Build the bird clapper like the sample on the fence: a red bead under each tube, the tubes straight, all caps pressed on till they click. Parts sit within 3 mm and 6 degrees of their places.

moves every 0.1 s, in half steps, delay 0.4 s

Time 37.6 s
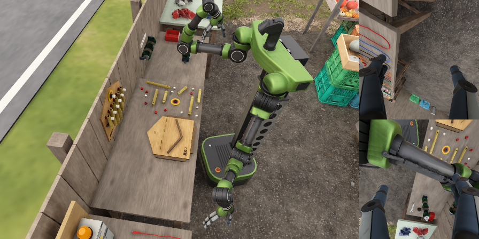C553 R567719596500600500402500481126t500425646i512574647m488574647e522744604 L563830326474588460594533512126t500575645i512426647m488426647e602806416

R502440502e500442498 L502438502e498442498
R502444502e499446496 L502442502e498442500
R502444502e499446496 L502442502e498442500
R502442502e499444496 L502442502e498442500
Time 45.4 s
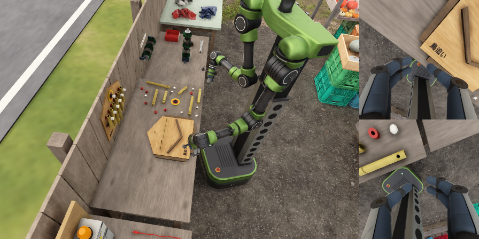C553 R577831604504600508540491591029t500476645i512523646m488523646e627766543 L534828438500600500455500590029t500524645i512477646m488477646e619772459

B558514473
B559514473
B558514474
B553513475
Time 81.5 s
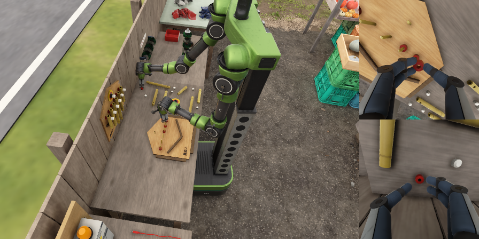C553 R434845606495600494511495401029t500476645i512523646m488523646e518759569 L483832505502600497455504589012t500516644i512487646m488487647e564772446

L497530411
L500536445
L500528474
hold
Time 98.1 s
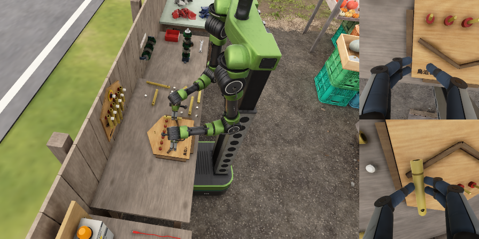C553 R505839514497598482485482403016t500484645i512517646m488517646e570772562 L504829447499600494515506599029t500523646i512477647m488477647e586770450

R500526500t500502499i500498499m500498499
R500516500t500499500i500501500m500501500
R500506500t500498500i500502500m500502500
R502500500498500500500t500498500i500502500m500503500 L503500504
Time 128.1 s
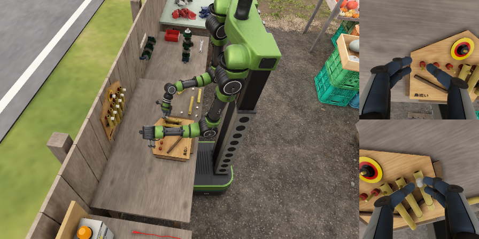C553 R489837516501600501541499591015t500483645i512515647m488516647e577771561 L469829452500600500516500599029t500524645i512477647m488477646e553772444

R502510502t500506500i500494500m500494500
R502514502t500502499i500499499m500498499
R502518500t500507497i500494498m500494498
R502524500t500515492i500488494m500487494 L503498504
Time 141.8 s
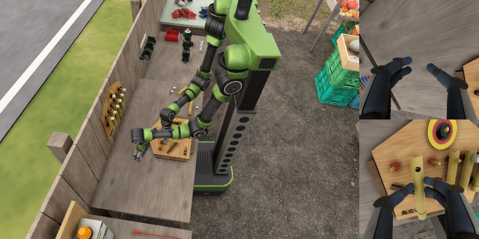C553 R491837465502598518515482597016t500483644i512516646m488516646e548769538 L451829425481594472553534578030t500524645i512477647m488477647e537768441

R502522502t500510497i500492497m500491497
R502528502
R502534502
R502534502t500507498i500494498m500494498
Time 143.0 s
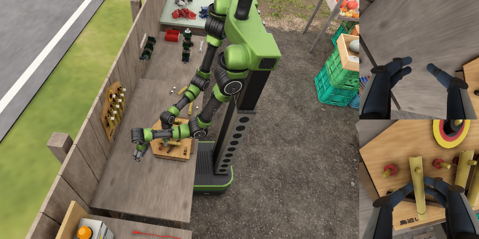C553 R491846465502598518515482597020t500480645i512518646m488518646e547769537 L451829425481594472553534578030t500524645i512477647m488477647e537768441

R463428596496500501500m500503500 L509498521500502500500
R450452628496500501500 L516498544500504500500
R441478652494500501500 L530500581502508498500
R438488658494500501500 L540500613504514497500
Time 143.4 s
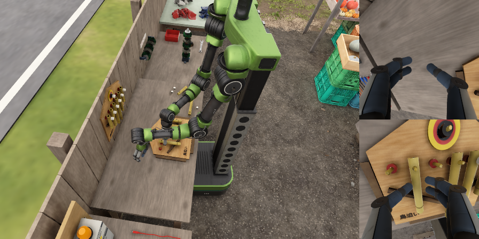C553 R490839467502598517514483597026t500478645i512521646m488520646e548769538 L451830425481594472553534578030t500524645i512477647m488477647e537768441

R436494661492500501500 L550500640502520498500
R436494661492498501500 L556500654500524500500
R436494661492498501500 L557502660502526498500
R436494659492498501500 L557502660505528495500
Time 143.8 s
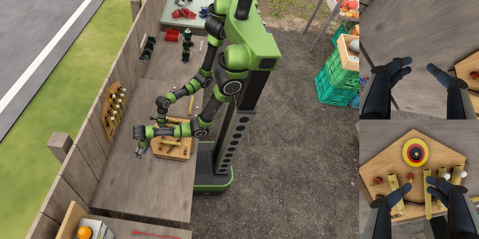C553 R482831486502599514514486598029t500476645i512522646m488523646e552771547 L453830433480594473555534576030t500524645i512477647m488477647e540769443

R436494659492500501500 L557502660507530495500
R436494659492500501500 L557502658507532495500
R434494659494500503500 L557502660507534493500
R436494659494500503500 L557502660509534491500
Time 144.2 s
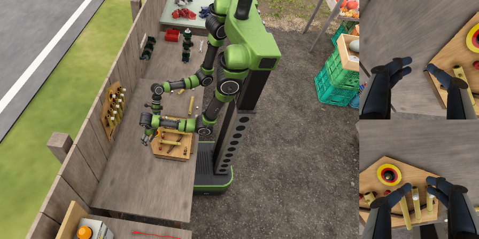C553 R471831512501600509513491599029t500476645i512522646m488523646e555772553 L462830457478594476565533569030t500524645i512477647m488477647e548771447

R436494659494500503500 L557502660510534486500
R437494654494500501500 L557502658512532484500
R443494641 L555502660511532480500
R451494622498500500500 L555502660511530478500
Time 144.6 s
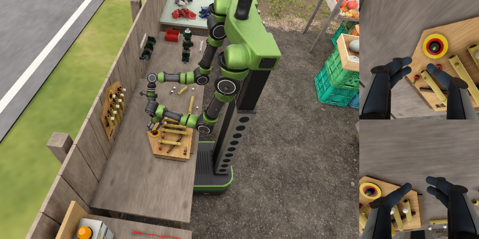C553 R460830538501600504513496599029t500476645i512522646m488523646e550771555 L470830483477596483577529557030t500524645i512477647m488477647e550771451

R463496594 L553500658511528476500
R473496566 L552500654511526476500
R485496538 L548500641509520480500
R494496517500500500500 L544500623508516487500
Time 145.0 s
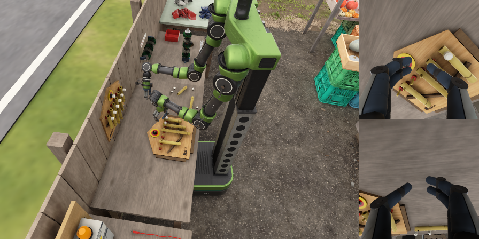C553 R450829562500600500513500599029t500476645i512522646m488523646e539769561 L479831509483598491588519543030t500524645i512477647m488477647e546770457

L534498594505510493500
L525498565503506495500
L515498536
hold
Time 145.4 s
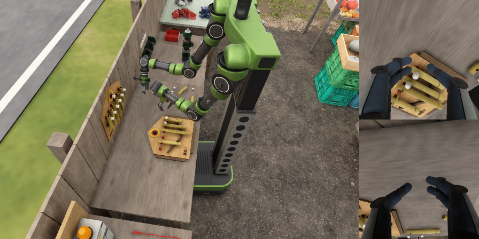C553 R445829573500600500513500599029t500476645i512522646m488523646e531766566 L487832533495600497595506531030t500524645i512477647m488477647e538766469

hold
hold
hold
hold
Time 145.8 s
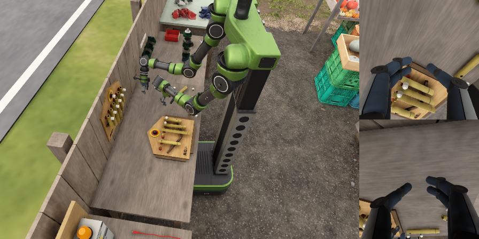C553 R445829573500600500513500599029t500476645i512522646m488523646e531766566 L491832544497600499596503528030t500524645i512477647m488477647e535762477

hold
R504498497 L501498496
R503498495
hold
L501500496
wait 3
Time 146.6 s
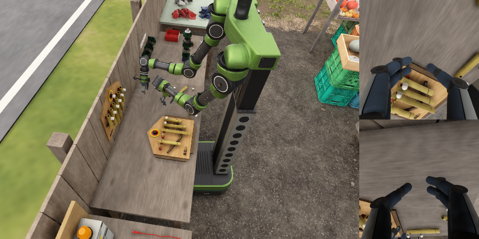C553 R445829573500600500513500599029t500476645i512522646m488523646e531766566 L491832544497600499596503528030t500524645i512477647m488477647e535762478

B499501497
B495506487
B489513471
B484521455
B479527443
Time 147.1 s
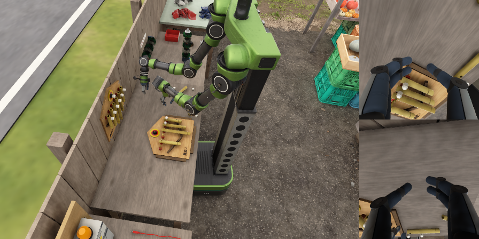C553 R445829573500600500513500599029t500476645i512522646m488523646e531766566 L491832544497600499596503528030t500524645i512477647m488477647e535762477

B476532434
L503496495 B474535428
B474535426
B475533429
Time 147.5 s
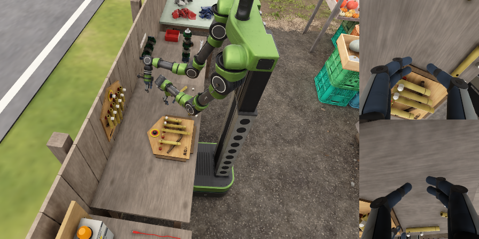C553 R454829579500600500521500598029t500476645i512522646m488523646e540766565 L498832547498600499598503521030t500524645i512477647m488477647e537762476

B478530436
B482525447
B486518461
B492510477
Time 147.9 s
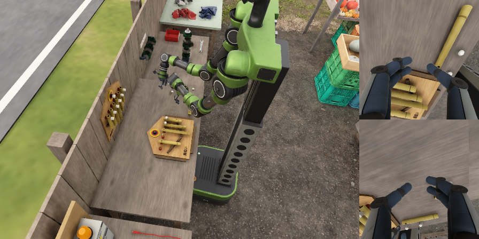C553 R484828588500600500540500592029t500476645i512522646m488523646e563766558 L520831548497600500600503501030t500524645i512477647m488477647e543762472

hold
hold
hold
hold
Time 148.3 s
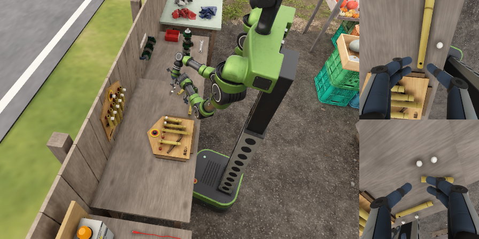C553 R506829592500600500554500584029t500476645i512522646m488523646e580766550 L535831547497600500599503485030t500524645i512477647m488477647e546762469

hold
hold
hold
hold
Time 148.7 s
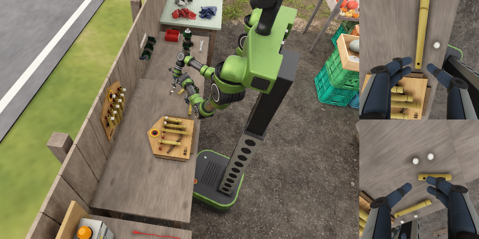C553 R508829593500600500555500583029t500476645i512522646m488523646e582766550 L536832547497600500599503483030t500524645i512477647m488477647e547762468

hold
L500514500
L500530500
L500554500
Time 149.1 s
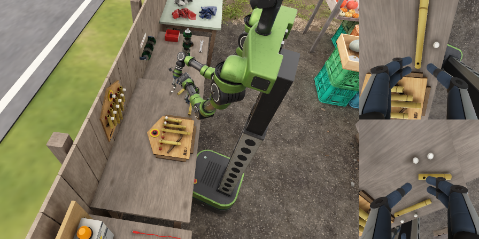C553 R508829593500600500555500583029t500476645i512522646m488523646e582766549 L537831547497600500599503483030t500524645i512477647m488477647e547762468

L500572500
R501498496 L498582502502502500500
L498582500
L500568500
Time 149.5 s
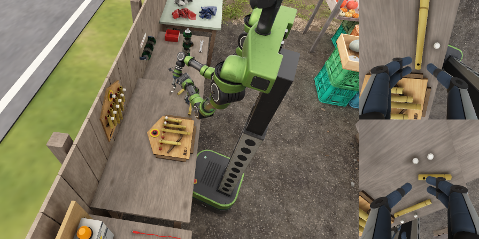C553 R508829593500600500555500583029t500476645i512522646m488523646e582766549 L537834547497600500599503483030t500524645i512477647m488477647e547762468

L502550498t500496500i500505500m500504500
L502530498t500495500m500505500
L501518496t500495500i500506500m500505500
Lt500498500i500501500m500502500
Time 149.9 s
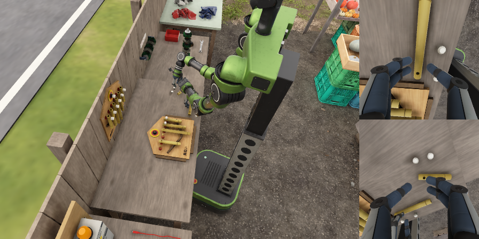C553 R508829593500600500555500583029t500476645i512522646m488523646e582766549 L536846548498600500598503483030t500524645i512477647m488477647e545759473

Lt500496499i500504499m500503499
Lt500491497i500507498m500507498
Lt500487495i500511496m500510497
hold
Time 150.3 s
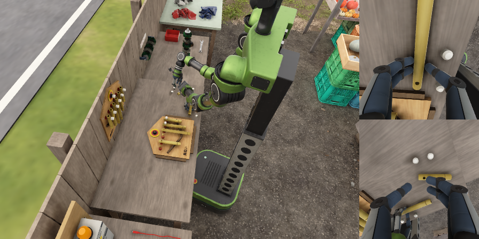C553 R508829593500600500555500583029t500476645i512522646m488523646e582766549 L537853548497600501598503483021t500520645i512482647m488481647e544756477

R502500498500498500500 L500498498500500502500
R508506501502484500500 L502482498501500508500
R515514504506468497500 L501460496502502514500
R521522507512442496500 L498426486505506523500
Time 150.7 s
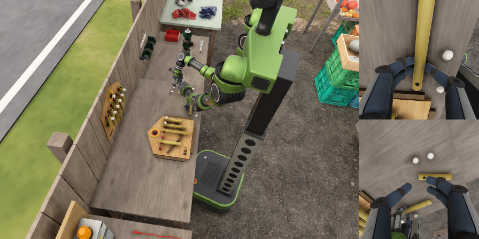C553 R508829593500600500555500583029t500476645i512522646m488523646e582766549 L537853548498600501598503483016t500517645i512484646m488484646e544756478

R527528508517420493500 L492396475507514531500
R529532508529400494500 L474396443512530539500
R531534508540388496500 L450412406515550546500
R534534509541380502500 L429446371519572546500
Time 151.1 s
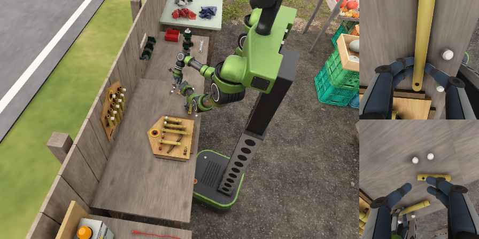C553 R509830593500600501550499587029t500476645i512522646m488523646e581766550 L536851548494600501598506482016t500517644i512484646m488484646e545758475

R536534511535376507500 L416470350520588540500
R536534513521382507500 L409488343518600528500
R534536513511392505500 L405494342512608516500
R528532514500418498500 L405498344505612509500
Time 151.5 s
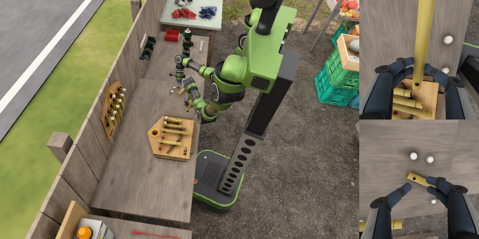C553 R513835596499599515503485599029t500476645i512522646m488523646e580765549 L532836542476597509592525470016t500517644i512484646m488484646e551767458

R524528513491444491500 L405500346499610504500
R515516508490470489500 L407502348488604500500
R508508503493486491500 L408502350473596498500
L416506365457580498500
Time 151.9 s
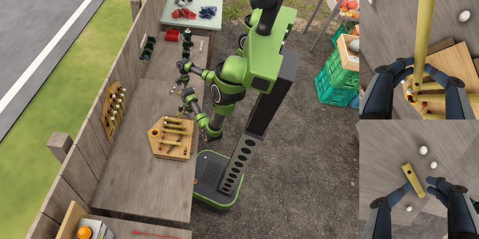C553 R518841598482595524444470577029t500476645i512522646m488523646e585768545 L518832519471589535561545434016t500517644i512484646m488484646e558772432

L429514385441562500500
L450524418438540503500
L469532450446522504500
L484528474462510503500
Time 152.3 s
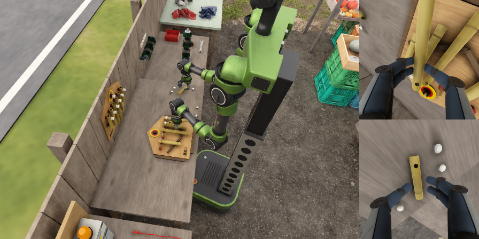C553 R521845600481597515425476561029t500476645i512522646m488523646e583767547 L503832495494590543513543411016t500517644i512484646m488484646e563772424

L494518489
hold
hold
hold
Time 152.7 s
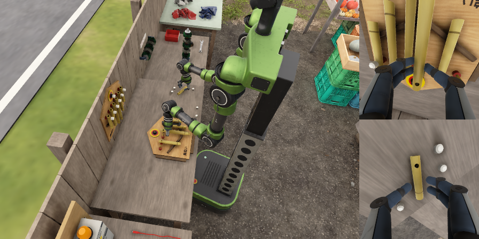C553 R521845600482597515424477561029t500476645i512522646m488523646e582767548 L494836479502599514487514402016t500517644i512484646m488484646e557772429

hold
hold
hold
R500500500 L502500500
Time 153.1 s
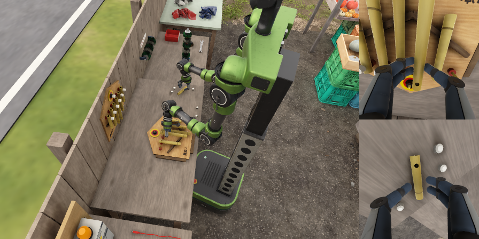C553 R521845600482597515424477561029t500476645i512522646m488523646e583767547 L493838478501600505485505401016t500517644i512484646m488484646e555772431

Lt500490497m500509497
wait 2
R500506500495500495500 L502502498
R496514503490500487500 L501504496500498500500
R495522505483500478500 L501506496t500491497i500508497m500508497
R493528505478500473500 L502508498
